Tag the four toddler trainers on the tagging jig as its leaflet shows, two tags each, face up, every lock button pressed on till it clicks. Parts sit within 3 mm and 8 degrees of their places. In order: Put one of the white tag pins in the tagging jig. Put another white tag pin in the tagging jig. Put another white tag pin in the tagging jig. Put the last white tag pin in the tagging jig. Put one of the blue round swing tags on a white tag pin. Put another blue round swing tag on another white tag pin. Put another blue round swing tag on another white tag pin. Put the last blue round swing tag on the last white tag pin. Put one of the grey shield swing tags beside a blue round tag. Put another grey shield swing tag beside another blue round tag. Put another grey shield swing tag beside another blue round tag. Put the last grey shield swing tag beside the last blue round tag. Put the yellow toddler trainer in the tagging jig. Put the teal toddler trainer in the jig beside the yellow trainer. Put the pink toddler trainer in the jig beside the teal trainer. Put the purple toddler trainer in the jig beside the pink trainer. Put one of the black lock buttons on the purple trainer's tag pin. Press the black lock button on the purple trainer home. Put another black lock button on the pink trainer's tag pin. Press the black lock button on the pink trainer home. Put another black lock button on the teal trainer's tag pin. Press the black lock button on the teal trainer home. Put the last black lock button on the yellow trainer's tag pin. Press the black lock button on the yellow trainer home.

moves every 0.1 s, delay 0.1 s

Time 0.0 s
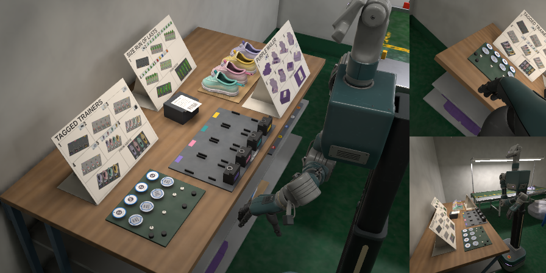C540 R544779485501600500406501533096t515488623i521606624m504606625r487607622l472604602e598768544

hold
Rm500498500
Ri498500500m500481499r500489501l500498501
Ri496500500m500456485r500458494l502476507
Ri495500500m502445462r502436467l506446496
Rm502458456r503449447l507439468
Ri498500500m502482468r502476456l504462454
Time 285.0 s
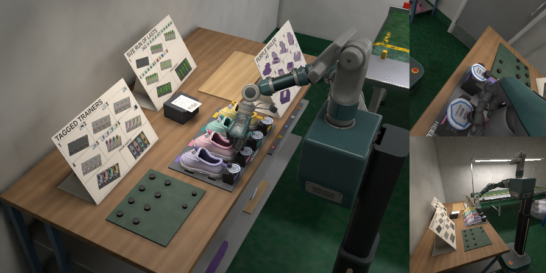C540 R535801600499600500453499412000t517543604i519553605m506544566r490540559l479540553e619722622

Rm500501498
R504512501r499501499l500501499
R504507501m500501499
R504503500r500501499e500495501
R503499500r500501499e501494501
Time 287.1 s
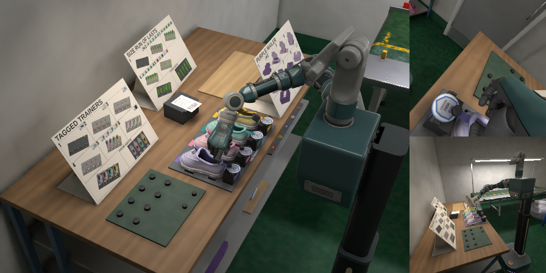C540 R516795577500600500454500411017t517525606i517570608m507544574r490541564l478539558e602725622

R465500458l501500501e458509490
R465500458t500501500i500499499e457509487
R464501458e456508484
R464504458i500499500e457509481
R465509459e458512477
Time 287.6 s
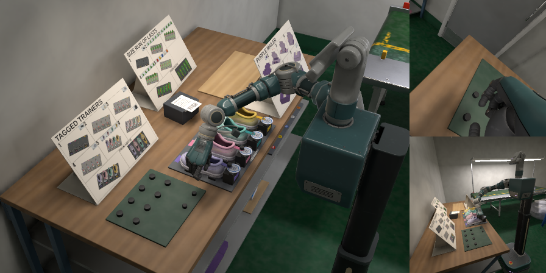C540 R497796556501600500454501411016t517525606i517569607m507544574r490541566l479539559e578729616

R469517462e463515475
R473524467e469516475
R482528478e479516479
R491529488e490516485
R497520495e497512491
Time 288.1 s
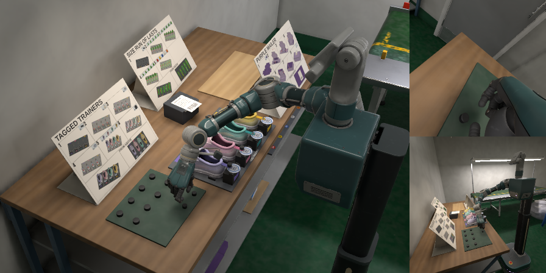C540 R483807540501600501454501411016t517525606i517568608m507544574r490541566l479539559e560736603

R500508498e500505497
Re500502499
hold
hold
R500509499
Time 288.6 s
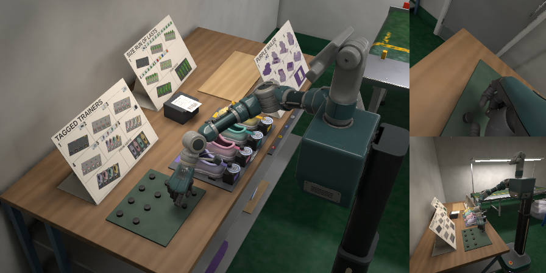C540 R483811539500600501453501412016t517525606i517568608m507544574r490541566l479539559e559740601

R500519499
R500521498
R500516498
R500509499
R501503499
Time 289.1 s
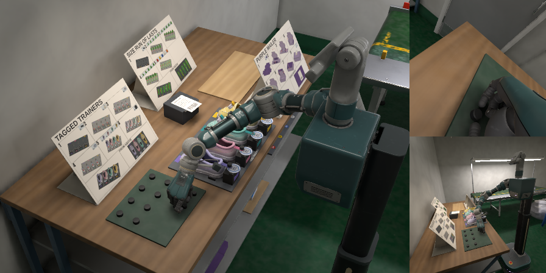C540 R482819539500600500453501411016t517525606i517568608m507544574r490541566l479539559e559744599

hold
hold
Rt500504500i500495500
hold
Rt500504500i500495500
Ri500495500
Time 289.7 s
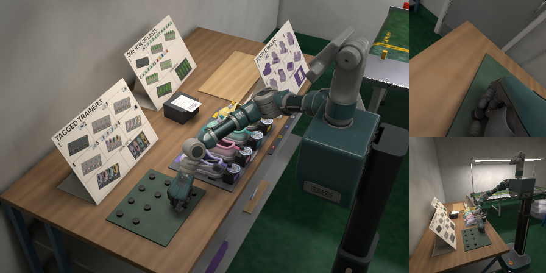C540 R482819539500600500453500412010t517529606i518564608m507544574r490541566l479539559e559744598

Rt500502500i500495500
Rt500502500i500495500
Rt500499500i500499500
Rt500501499i500498499m500500499r500500499l500500499
Rt501503498i501497498m500500497r500500497l500500497
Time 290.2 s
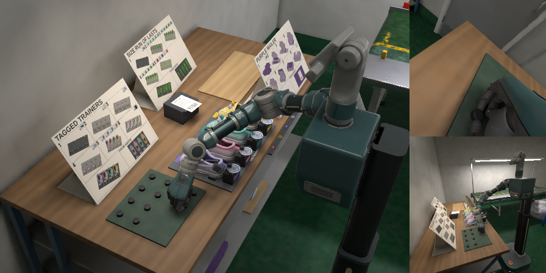C540 R482819539500600500453500412007t517530606i518560608m507544574r490541566l479539559e559744598

Rt501505498i501496498
Rm500500497r500500497
Rt500501500i500497499m500500497r500500497l500500498
Rm500500497l500501498
Rm500500497r500501498
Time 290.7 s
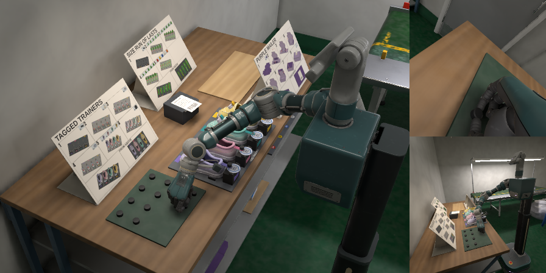C540 R483819539500600500453500412005t518532606i518560608m507544569r490541561l479540556e559744598

Rm500500499
R501497499
R501491499e499494503
R500481499e499488506
R500471498e499485508
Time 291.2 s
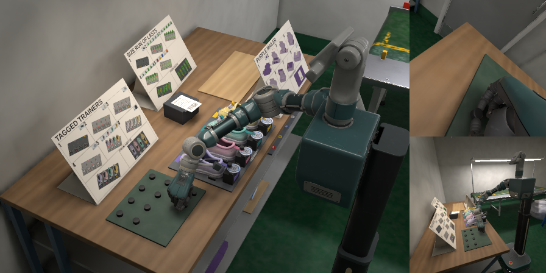C540 R483817539500600501453500412005t518532606i518560608m507544568r490541560l478540554e559743599

R504463504e505481514
R512458512e513478520
R521462524e524479525
R529475534499500500500e535484527
R534487541
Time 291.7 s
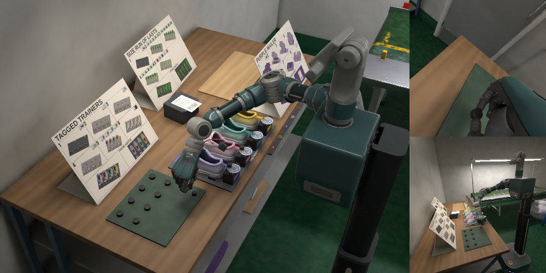C540 R488798547500600501453500412005t518532606i518560608m507544568r490541560l478540554e565733608

R536494543
R536497543i501496498
R535499543t500502499m500500499r499500499l500500499
R535500543501500499500e542490512
R536501543t499501500i500497499e542488510
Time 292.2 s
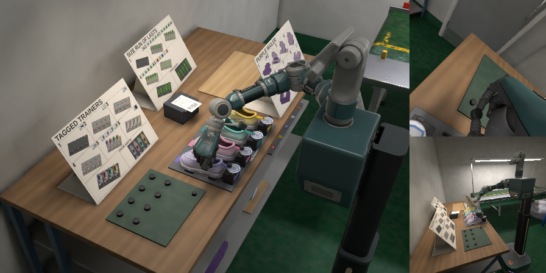C540 R507796570499600499453499412005t518532606i518560608m507544567r490541560l478541554e588729619

R536500544l501500501
R536500544t499500499m500500501r500500501
R535500543
R535500543
R536500543
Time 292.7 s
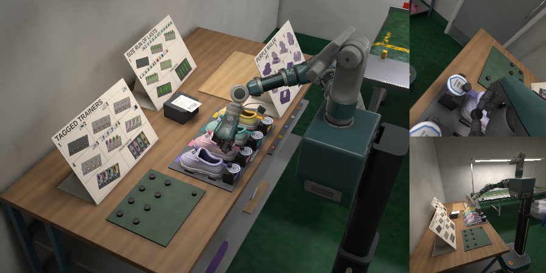C540 R525796594499600500453500412005t517531606i518560608m507544568r490541560l479541555e609723623

R536500543
R536501543
R535502543e520489498
R532504539
R526507531
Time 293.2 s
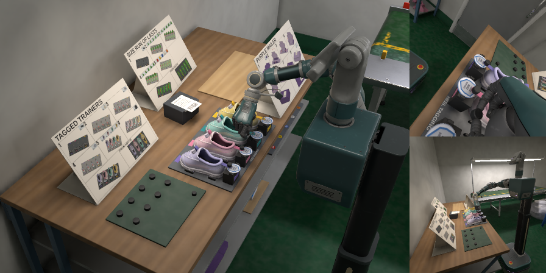C540 R543796618499600500453499412006t517531606i518560608m507544568r490541560l479541555e624718622

R517507519
R508503508
hold
hold
R499503499
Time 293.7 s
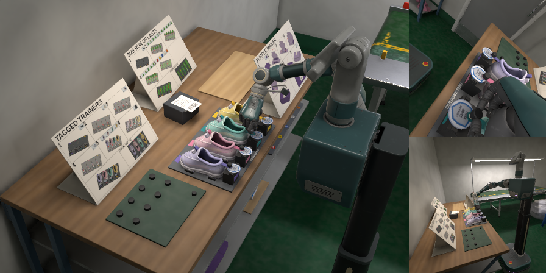C540 R549799625499600500453499412006t517531606i518560608m507544568r490541560l479541555e627717621

R498506500
R498508499
R499508499
R500505498
hold
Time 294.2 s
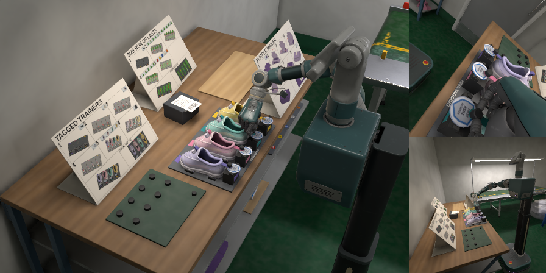C540 R549802625500600500453500412006t517531606i518560608m507544568r490541560l479541555e625719622

hold
hold
Ri500498499
Ri500499500
Rt500499500i500501500
Rt500498500i500502500
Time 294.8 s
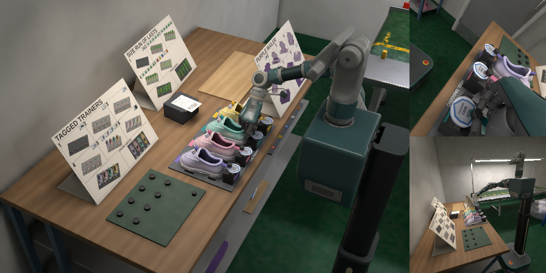C540 R549802625500600500453500412006t517531606i518560608m507544568r490541560l479541555e625719622

Rt500497500i500503499
Rt500497500
Ri499503500m500500502r500500501l500500501
Rt500501500m500500504r500500502l500499502
R501496499m500500505r500500503l500498503
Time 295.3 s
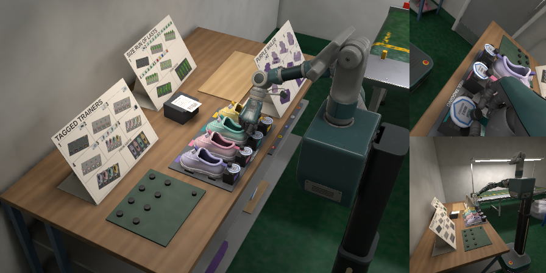C540 R549802625500600500453500412011t517528606i518564608m507544569r490541561l478541555e625719622

R501489499i500501500l501499503
R500487498r500500502
R500492498m499500501r500500502l500500502
hold
Rm500500501l500500501
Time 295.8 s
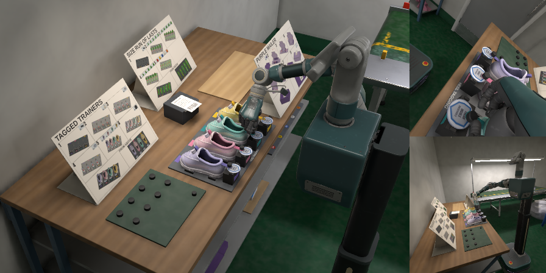C540 R549799625500600500453500412010t517529606i518565608m506544573r490541565l479539559e626718622

Rr500499501
Rt500505501i500495500
hold
Ri501495500
Ri501494500
Ri501495500
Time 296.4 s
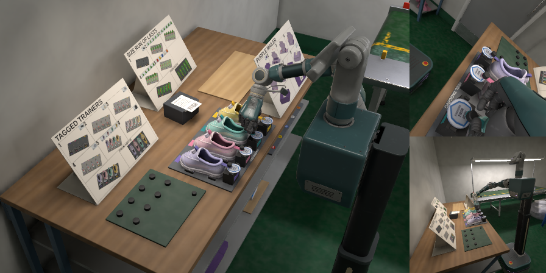C540 R549799625500600500453500412004t517534607i518561608m507544574r490540566l478539560e626718622

Rt500501500i500495500
Rt500502499i500495499
Rt500503499i500495499
Rt501503500
Rt500503500
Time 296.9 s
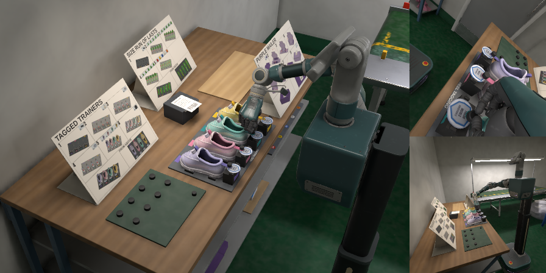C540 R549799625500600500453500412000t517536606i519553608m507544574r490540566l478539560e626718621

Rt500504500i500499500
R501501498t500504500
R501504498t500505500
R501507498t501502498i501497498m500500498r500500499l500500499
R501508499i501496498m500500497r500500497l501500497
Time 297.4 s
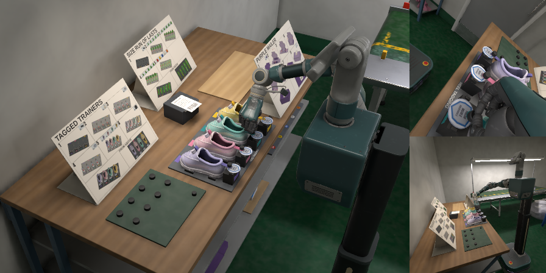C540 R549800625500600500453500412000t517540607i519552608m507544574r490540566l478539560e626718621

R501510499t502513491i503486491m500500497
R501512499t504524483i505478483m500500497r500500497
R502515499t506530476i507474476m500500497r500500497l500500498
R502516500t506529476m500500497l501500498
Rm500500497r500500497l501501498
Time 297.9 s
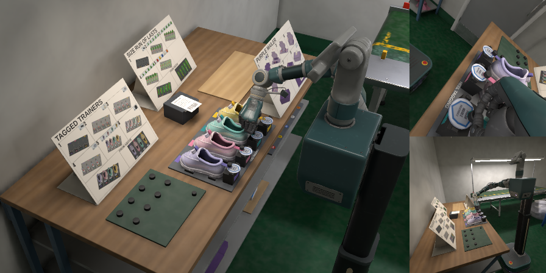C540 R549801625499600500453499412000t517541604i520551606m507544570r490540562l479539556e625719622

Rm500500497r500501497l501501498
Ri507472477m500500497l500500498
Rm500500497r500501497l500500498
R502513499t506527478m500500497l500501498
R502509499m500501498r500501498
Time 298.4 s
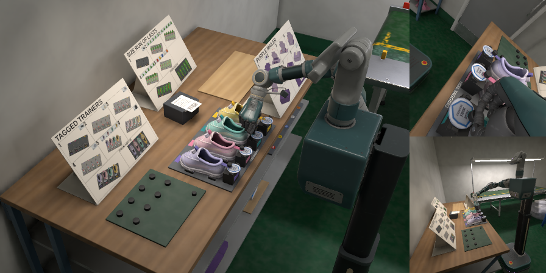C540 R549801625499600500453499412000t517543604i519553605m507544565r490541558l479540553e625719622

R502505499t506527477l500501499
R502500499r499501499l500501499
R501496499r499502499
R501492499i507471475
R501492498t506526474
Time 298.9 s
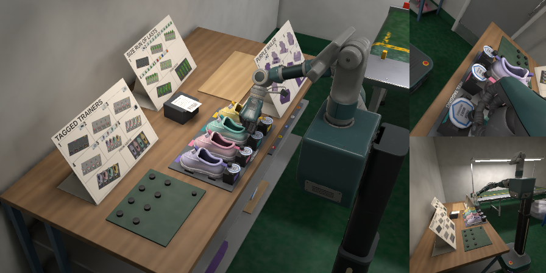C540 R549800625500600500453500412000t517544605i519553607m507545563r490542556l478542551e626718621

R501494497
hold
hold
R500500499
R498497496t506523478i507474478m500500501r500500501l500500501
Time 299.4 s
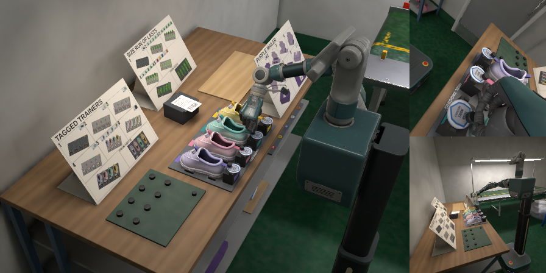C540 R549798625500600500453500412000t517544605i519553607m507545563r490543556l478542551e627717621

R494492491t503510491i503489491m500499505r500500503l500500503
R485491481t501489499i499509499m500498508r500498507l501498506
R475494470t500481500i498517501m500499506r500498508l501498507e486502503
R468498461i498517503
R466499458t499488502m499500502r500499503l500499503
